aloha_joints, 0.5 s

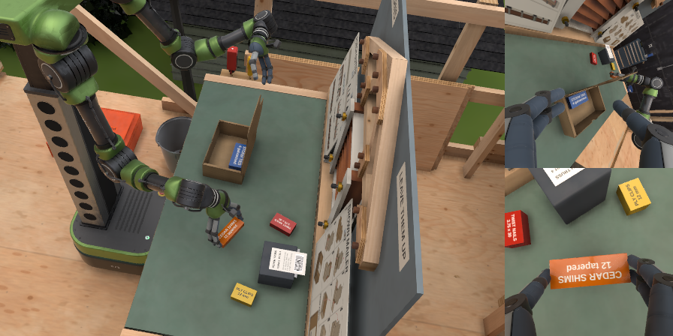R joints 27 12 105 39 -91 93, 587 -404 102, 36 -20 -91, -48 -88 0, 105, tips 0 -61 146, 12 61 147, -12 61 146. L joints 16 26 94 101 -108 92, 598 142 280, 24 -80 -56, -43 -60 68, 69, tips 0 44 146, 12 -43 146, -12 -42 146. Torso joints 662. Base. Camera 703 -1162 1472, -5 60 -80, 98 16 6
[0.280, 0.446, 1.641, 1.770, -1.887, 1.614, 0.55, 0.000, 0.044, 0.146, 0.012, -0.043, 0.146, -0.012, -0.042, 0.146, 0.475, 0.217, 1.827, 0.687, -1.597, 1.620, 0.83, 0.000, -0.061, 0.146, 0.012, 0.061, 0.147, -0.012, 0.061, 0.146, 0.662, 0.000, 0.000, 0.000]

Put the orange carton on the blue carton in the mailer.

[0.280, 0.445, 1.643, 1.770, -1.888, 1.614, 0.55, 0.000, 0.044, 0.146, 0.012, -0.044, 0.146, -0.012, -0.042, 0.147, 0.399, 0.141, 1.980, 0.684, -1.651, 1.678, 0.71, 0.000, -0.053, 0.147, 0.012, 0.053, 0.148, -0.012, 0.054, 0.147, 0.662, 0.000, 0.000, 0.000]
